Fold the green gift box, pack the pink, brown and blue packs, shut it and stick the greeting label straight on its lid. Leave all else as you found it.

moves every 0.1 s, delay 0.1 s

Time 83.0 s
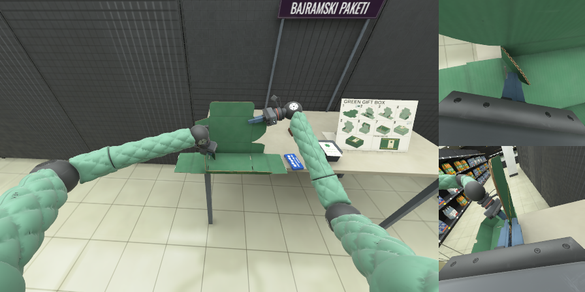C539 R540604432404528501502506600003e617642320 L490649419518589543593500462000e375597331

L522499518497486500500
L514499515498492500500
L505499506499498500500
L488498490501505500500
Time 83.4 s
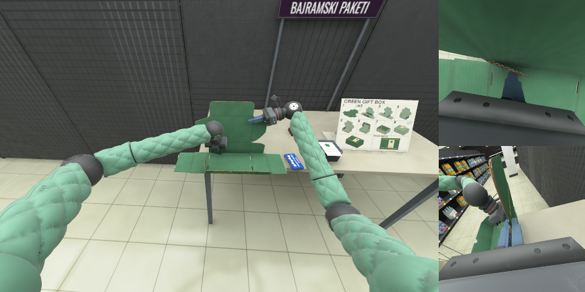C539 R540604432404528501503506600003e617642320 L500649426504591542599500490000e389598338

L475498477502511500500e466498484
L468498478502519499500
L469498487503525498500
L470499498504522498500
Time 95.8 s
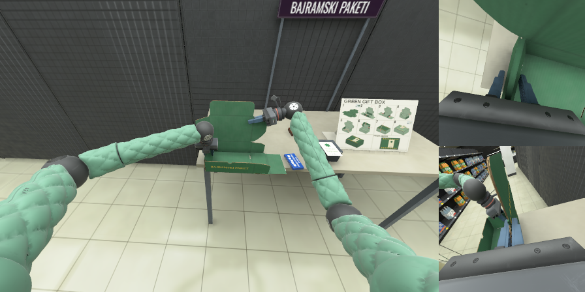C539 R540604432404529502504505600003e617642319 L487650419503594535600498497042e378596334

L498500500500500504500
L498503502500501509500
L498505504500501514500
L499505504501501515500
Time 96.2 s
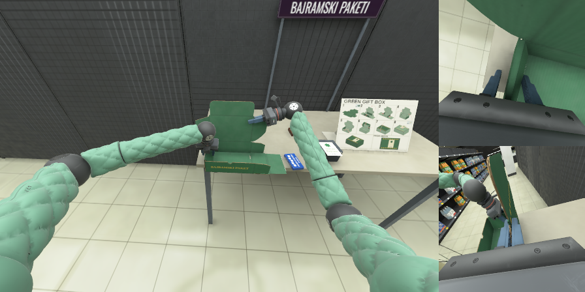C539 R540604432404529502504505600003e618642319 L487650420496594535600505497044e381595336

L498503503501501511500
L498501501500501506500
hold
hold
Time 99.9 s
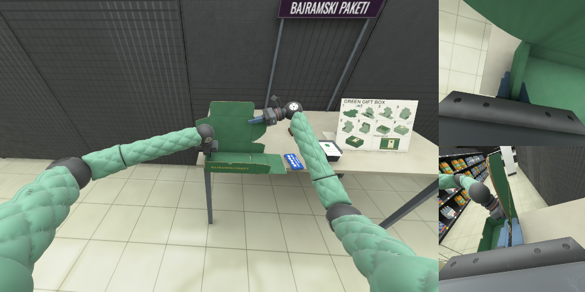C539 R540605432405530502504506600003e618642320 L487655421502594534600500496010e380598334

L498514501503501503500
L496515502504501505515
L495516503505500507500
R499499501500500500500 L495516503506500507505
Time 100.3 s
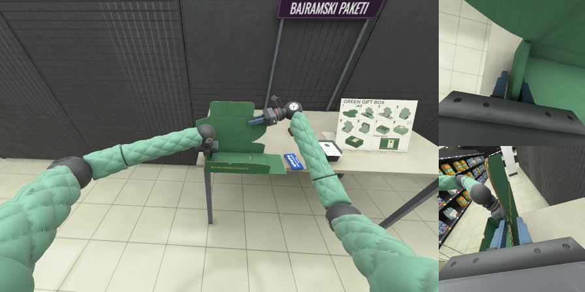C539 R540605433404529501503508600022e617642320 L486655422499594534600503495025e381598335

L496517503507500506500e507503503
L496518503506500506500
L496518503506500505500
hold
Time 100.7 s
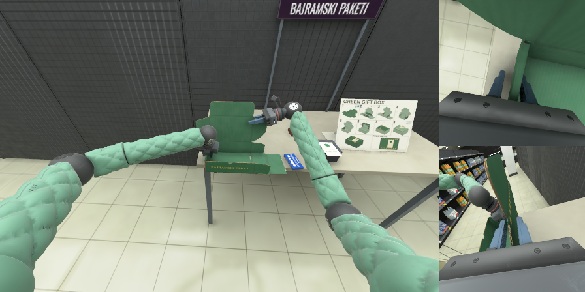C538 R540604433404529501503508600022e617641321 L485655423492592538599511494030e382595337

L498519502
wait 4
R499500500
hold
hold
R521490500500500500500 L500514501503499499494
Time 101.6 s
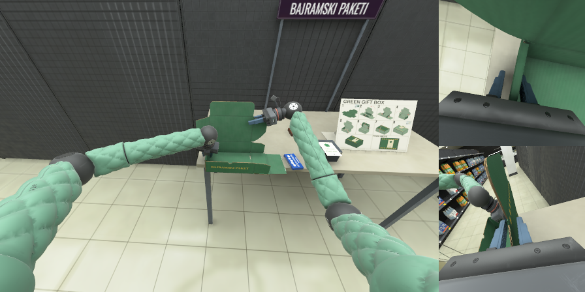C538 R540605434404529501503508600022e617641321 L485655423491592538599512494030e382595338

R543482500500500498489 L501510500501499496486
R556487500502500494500 L503508499500499494500
R556500501504500489478 L503506499500498494490
R552513502504501484500 L502504499500499495500
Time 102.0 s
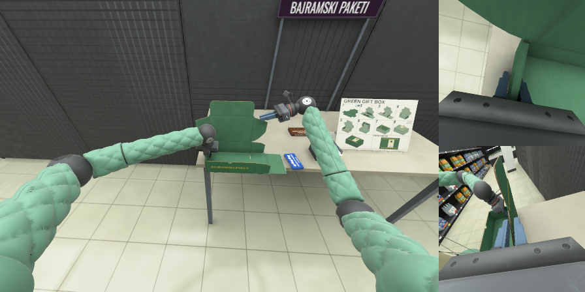C539 R558601433406535501504506600003e625636320 L486655422498594534600504494011e381596335

R549524503504501481500 L498504498501499497500
R535539502502500480500
R517550502501500480500 L497504498502499500495
R504552502500500481500 L498504499501500500495
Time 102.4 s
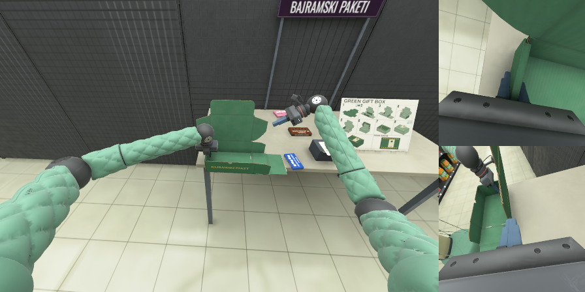C539 R574614435418558504505500600000e636629317 L487655421502594533600500495009e379598334

R501545502499500484500 L498504499501500500495
R501534501499500488500
R501520500500500492500
R500508499
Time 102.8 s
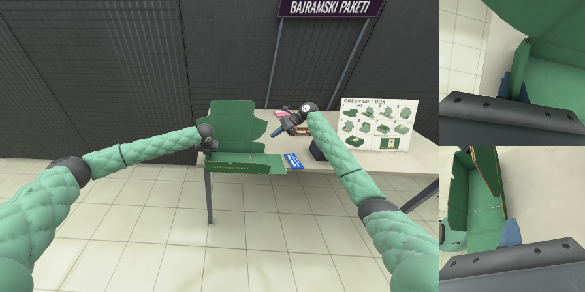C539 R576632436432573503505500600000e639628316 L487655421502594533600500495009e380598334

hold
hold
hold
R489512500
R478525500500501500500
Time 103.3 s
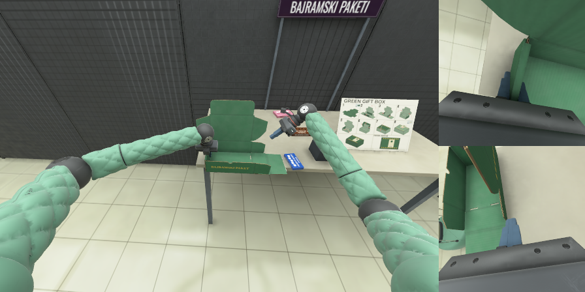C539 R575633436433574503505500600000e639628315 L487655421502594533600500495009e380598334

R472532500
R475529499500501500500
R480523492500503498500
R487514485500507497500
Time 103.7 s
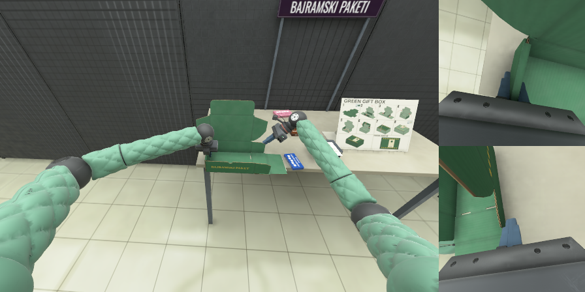C539 R566645436433574504506500600000e634634315 L487655421502594533600500495009e380598334

R493506478500513495500
R495500474499519494500
R492497473498524494500
R487497477498526495500
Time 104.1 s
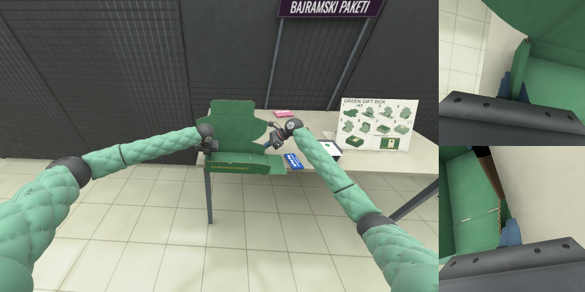C539 R562649428440579515524500597000e638639305 L487655421502594533600500494009e379598334

R485498481497526495500
R484498485497526495500
R483498489497527496500
R482498491496527497500
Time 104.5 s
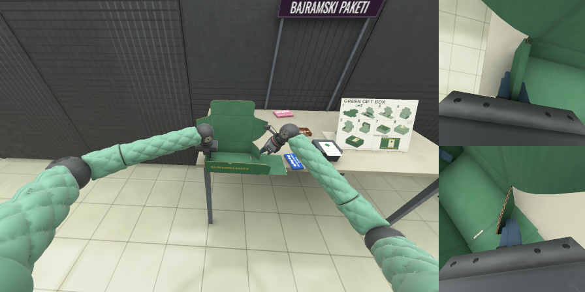C539 R557649420456584532559500581000e640643298 L487655421503594533600499494009e379598334

R481498494496527497500
R481498497497527497500
R481499500497527498500
R480499502496527499500
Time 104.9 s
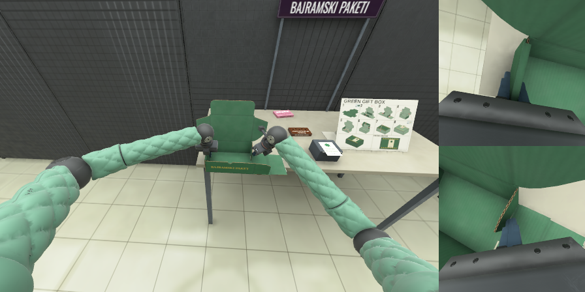C539 R550648418474587542585500552000e632648300 L487655421502594533600500494009e380598334

R479499505496527499500
R477499509496526499500
R477500516496520499500
R479500520497513499500
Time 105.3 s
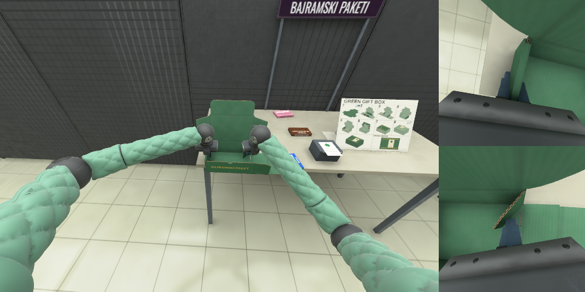C539 R542649420493589544599500515000e617653307 L487655421502594533600500495009e380598334

R486499517499507499500
R495499506500502500500
R510498489501496500500
R521497475501490500500 L500504499
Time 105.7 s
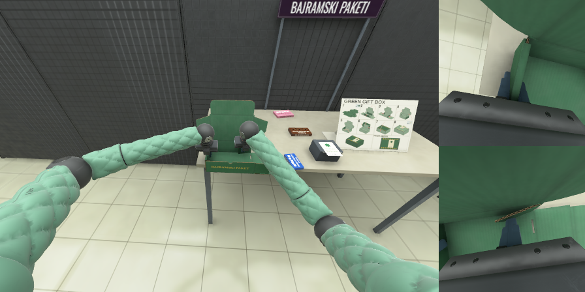C539 R537649426499591542600500503000e608652313 L487655421502594533600500495009e381598334

R528498476502482501500
R528499484503476501500
R531499493504475501500
R531498497504477501500
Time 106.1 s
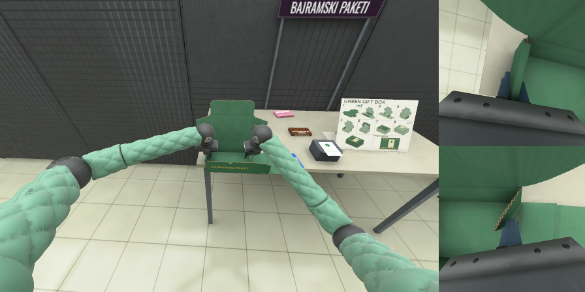C539 R546649418489589544597500526000e623651304 L487655421502594533600500495009e380598334

R530498495502478501500
R526498489500477499500
R523497484499475498500
R520497480498473497500
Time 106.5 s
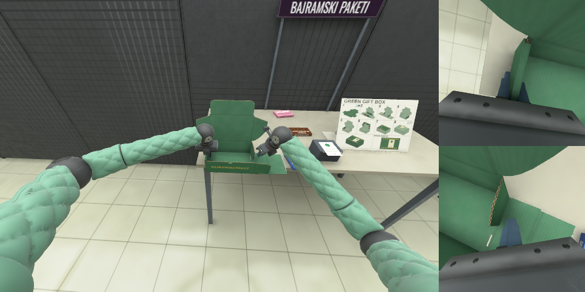C539 R559648416474588540583499556000e639645297 L487655421502594533600500495009e380598334

R520497478497472496500
R519497478496473496500
R518497478496473497500
R518497476497472497500
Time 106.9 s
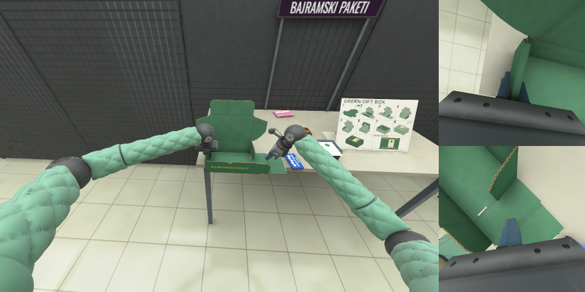C539 R567648408465591524554498584000e651636293 L487655421502594533600500495009e380598334

R513497468498475496500
R506497459498477496500e515490489
R496499453498481497500e512495486
R486500454499486497500e507499489
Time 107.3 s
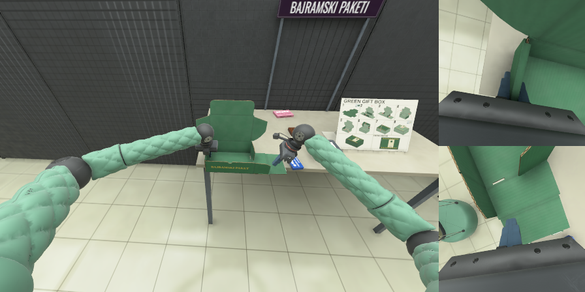C539 R573647395464593508520499598000e660629289 L487655421502594533600500495009e379598334

R474500471500492498500e494506501
R468500491e481513515
R474499512
R485499525
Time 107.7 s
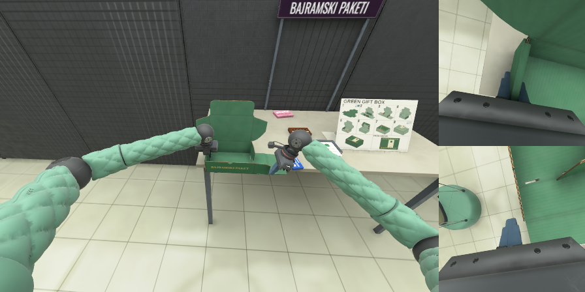C539 R564648383466594503506499600000e660630288 L487655422502594533600500495009e379598335

R492497532500500500500
R491498533
R483500530
R476500526
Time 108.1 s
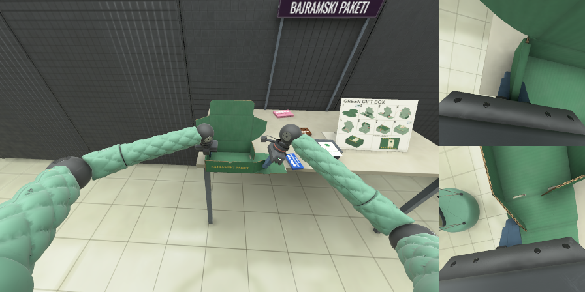C539 R559648395466594502506500600000e652632298 L487655422502594533600500496009e380598334

R470500519
R467500511
R465501501
R465502492
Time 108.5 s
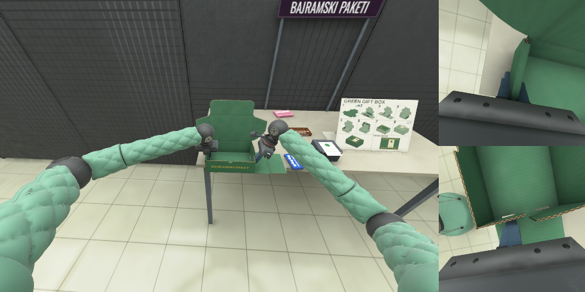C539 R548649403466594502506500600000e641634307 L487655421502594533600500495009e380598334

R469502484
R474502479
R484501483
R494500491
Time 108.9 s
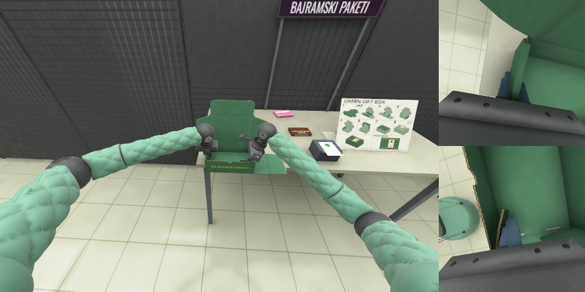C539 R536650399466594502506500600000e636638309 L487655421502594533600500495009e380598334

R512496508
R529493521
R541493518e513490498
R545496506
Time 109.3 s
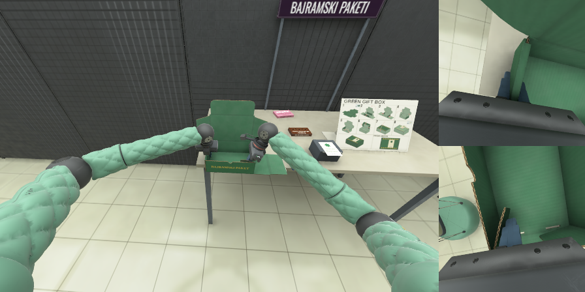C539 R540649400466594502506500600000e638636309 L487655421502594533600500495009e380598334

R541498493499504503500
R535497487498507505500
R520499489499505504500
hold
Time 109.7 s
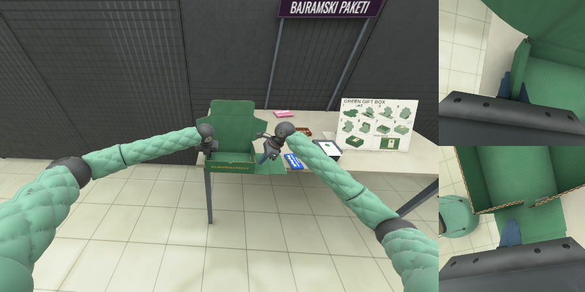C539 R557648400462593503511502599000e648634300 L487655421502594533600500495009e380598334

hold
hold
hold
R508497495498509507500
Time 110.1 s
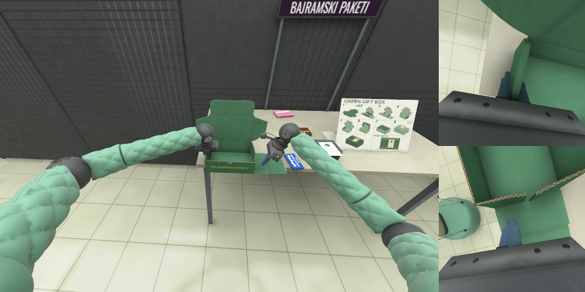C539 R559649399461592503513502599000e650634298 L487655421502594533600500495009e380598334

R516495491495518514500
R520495489495522518500
R517495490495522518500
R518495490495522518500e504518461
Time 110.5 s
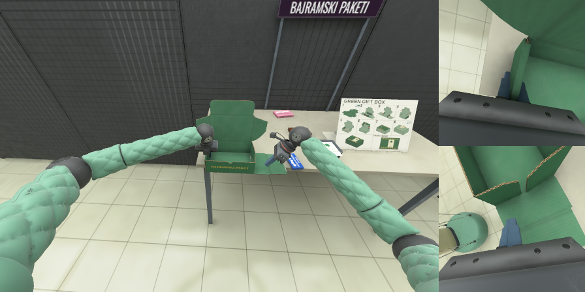C539 R564647396448585508531510594000e654637288 L487655421502594533600500495009e380598334

R517495490495522517500
R517497489495522518500
R516498490495522518500
R513500490495522518500
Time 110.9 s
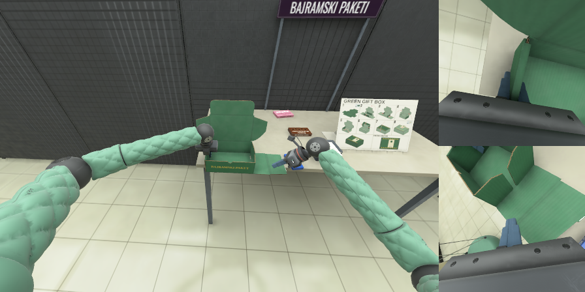C539 R571646393434572520553526581000e657644270 L487655422502594533600500495009e379598334

R509502491495522517500
R508503491495522517500e480527462
R509503491495522518500e475528461
R509504490495521518500e473527462
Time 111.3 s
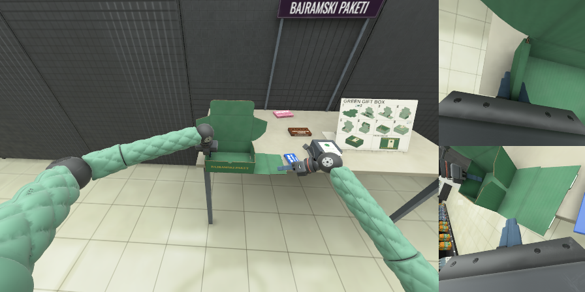C539 R577647389426554540567550555000e652653251 L487655422502594533600500495009e379598335

R509503490495521517500e471526463
R509503491495522517500
R509504491495523518500
R508504491495522518500
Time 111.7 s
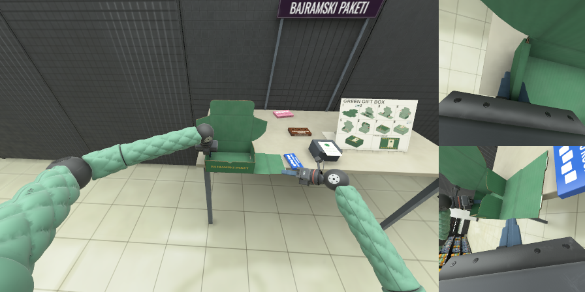C539 R581649386430539559565571529000e641663234 L487655422502594533600500495009e380598335

R508504491495522517500
R508506492495520516500
R508511494496518514500
R506520499498512509500
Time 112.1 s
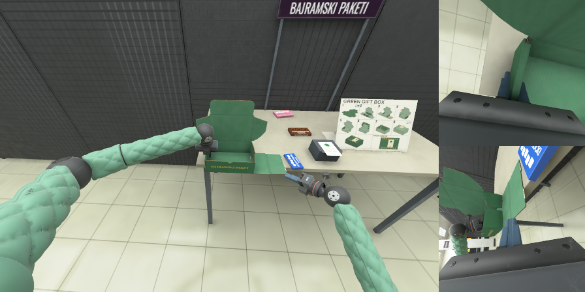C539 R585651382443529577550587505000e624673220 L487655422502594533600500495009e380598335

R502527504e478509497
R498523513500501501500e487506511
R496514522
R494505528
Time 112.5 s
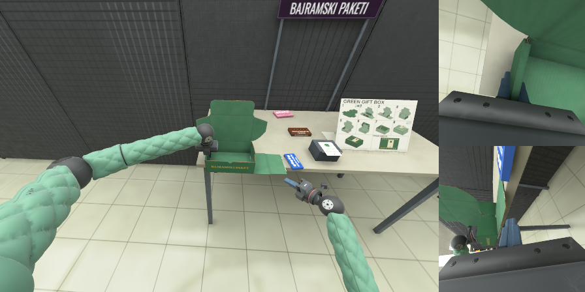C538 R587661385449526582542591498000e613677217 L487655422502594533600500495009e380598335

R493498528
R494483518
R497469507499500499510
R496463500497499497508
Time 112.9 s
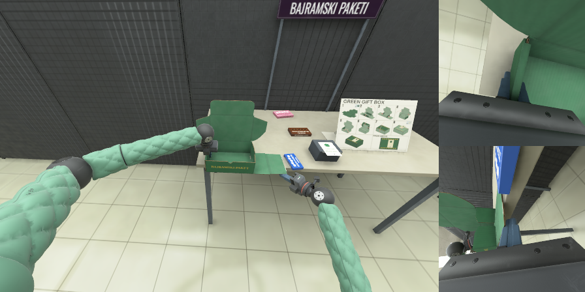C539 R585661395449525582542591498000e613679228 L487655422502594533600500495009e380598335

R493463501495497495518
R489465504491494493500e523490539
R485469508488491494530
R481475514486487502500
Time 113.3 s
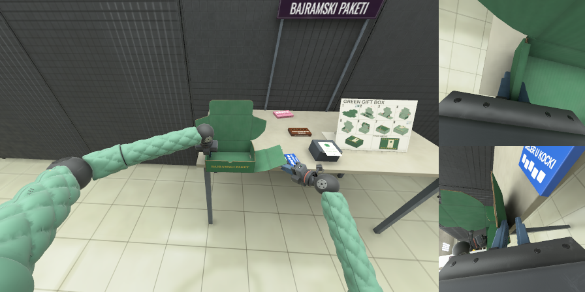C539 R582646396448535578548587493017e619676237 L487655422502594533600499496009e380598335

R478482521486485510514
R476486525489483509500
R475489526493481504509 L501504498502503500500
R475491526497481499500
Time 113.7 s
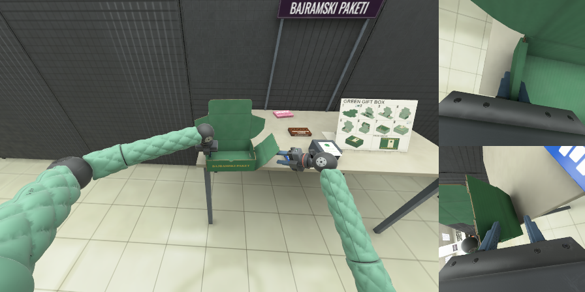C539 R574639404431543559544589487050e627669259 L487655422502594533600500496010e380598335

R473494525500483496500
R472496519501489495500
R470496514501494495500e487494532
R470496510500498496500e484498525
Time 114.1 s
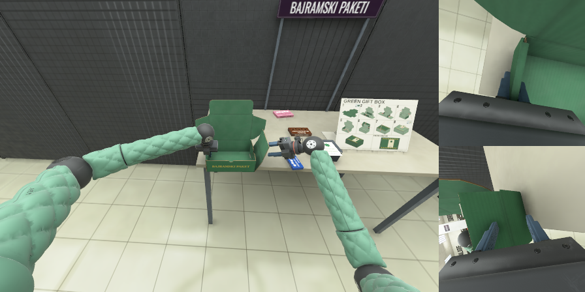C539 R563636414422547540550587496059e628663279 L487655422501594533600500496009e380598335

R471496509500500495500
R475498506499500491500
R479499504499500487500
R484501502499501483500
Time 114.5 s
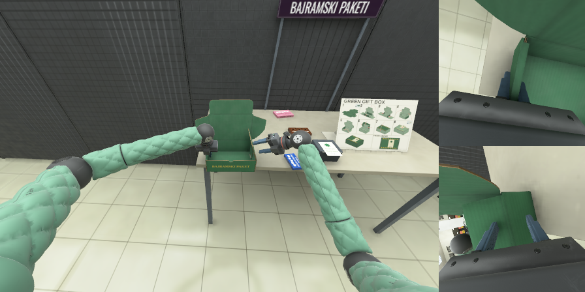C539 R552636418425554538557582497059e624661287 L487655422501594533600500497009e380598335

R486502501499501481500
R488503500499500479500
R490504499499500478500
R492504499498500478500
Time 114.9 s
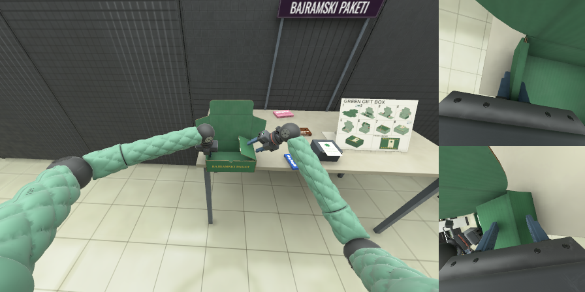C539 R546637419441572538576565496059e626654296 L487655422501594533600500496009e380598335

R495504499498500479500
R496504499499500479500
R496505499499500479495
R497506499498500480500 L499504499
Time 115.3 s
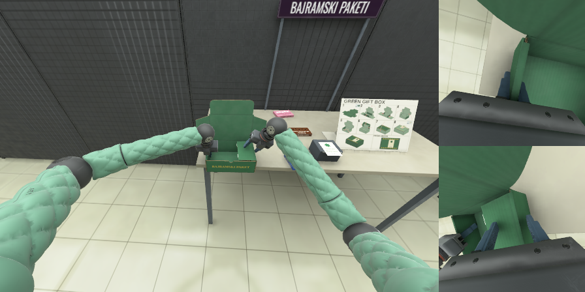C539 R544639419463585537591542495059e628647306 L487655421501594533600500496009e380598335

R499506499498500479489
R501507499499500481500
R501510499499500483493
R503515499499500487500
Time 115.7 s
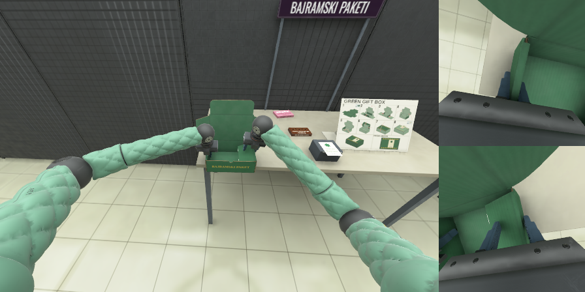C539 R544641418490593535599513494049e626640314 L487655421501594533600500496009e380598334

R505520499499500490500
R508522499499500488500
R508519499499500486493
R506512499499500489500
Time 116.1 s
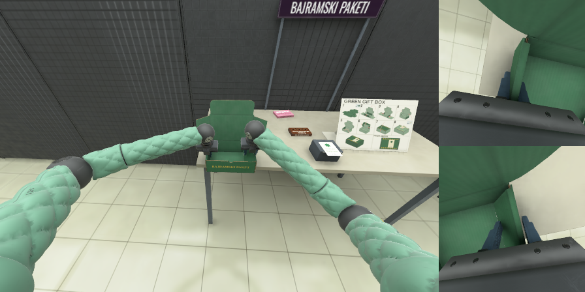C539 R546649418510594534600492494042e626639317 L487655421501594533600500496009e380598334

R505506499500500495490
R506505499
R507506499500501498490
R507506499499501498490
